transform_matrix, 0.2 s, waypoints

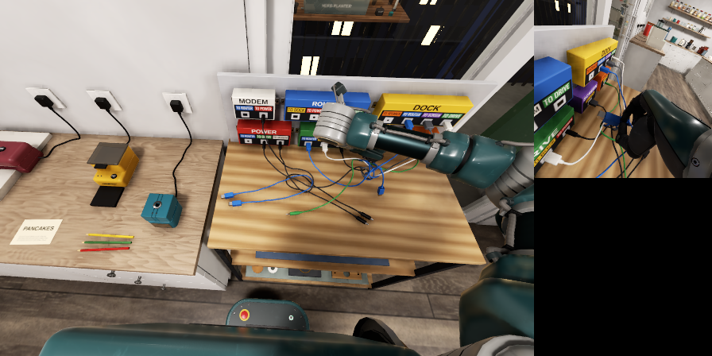R 540 -251 182, 33 -14 -94, -2 -99 14, 0, tips 17 37 106, 19 52 108, 6 45 63, -10 42 56, -22 42 51. Base. Head 3 57. Camera 123 -1 665, 54 3 -84, 5 -100 0
matrix: 0.945 -0.025 0.327 0.540 0.021 -0.990 -0.136 -0.251 0.327 0.136 -0.935 0.182; gripper: 0.000; thumb: 0.017 0.037 0.106; index: 0.019 0.052 0.108; middle: 0.006 0.045 0.063; ring: -0.010 0.042 0.056; little: -0.022 0.042 0.051
base: 0.000 0.000 0.000
head: 0.050 1.001

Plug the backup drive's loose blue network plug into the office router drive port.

matrix: 0.940 -0.102 0.326 0.559 -0.043 -0.982 -0.184 -0.250 0.339 0.159 -0.927 0.180; thumb: 0.020 0.052 0.097; index: 0.022 0.038 0.098; ring: -0.010 0.042 0.057; little: -0.022 0.042 0.050
head: 0.048 1.000
